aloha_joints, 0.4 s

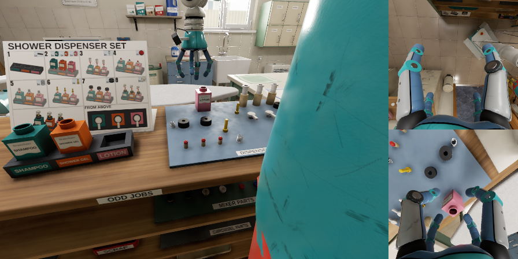R joints 59 92 -66 89 99 -79 58, 421 -553 166, 0 0 -100, 68 -74 0, 65, tips 0 -40 123, 39 0 123, 0 39 123, -39 0 123. L joints 81 67 -51 103 -78 108 -34, 436 285 323, 0 0 -100, 0 -100 0, 126, tips 0 73 123, 73 0 123, 0 -73 123, -73 0 123. Torso joints 539. Base. Head -58 31. Camera 124 -76 276, 45 -73 -52, -85 -53 0
[1.408, 1.165, -0.888, 1.797, -1.361, 1.891, -0.586, 1.00, 0.000, 0.073, 0.123, 0.073, 0.000, 0.123, 0.000, -0.073, 0.123, -0.073, 0.000, 0.123, 1.023, 1.609, -1.160, 1.552, 1.733, -1.380, 1.007, 0.52, 0.000, -0.040, 0.123, 0.039, 0.000, 0.123, 0.000, 0.039, 0.123, -0.039, 0.000, 0.123, 0.539, 0.000, 0.000, 0.000, -1.013, 0.541]

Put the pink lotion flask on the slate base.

[1.408, 1.165, -0.888, 1.797, -1.361, 1.891, -0.586, 1.00, 0.000, 0.073, 0.123, 0.073, 0.000, 0.123, 0.000, -0.073, 0.123, -0.073, 0.000, 0.123, 0.934, 1.572, -1.171, 1.321, 1.758, -1.314, 0.790, 0.52, 0.000, -0.039, 0.123, 0.039, 0.000, 0.123, 0.000, 0.040, 0.123, -0.040, 0.000, 0.123, 0.539, 0.000, 0.000, 0.000, -1.012, 0.541]
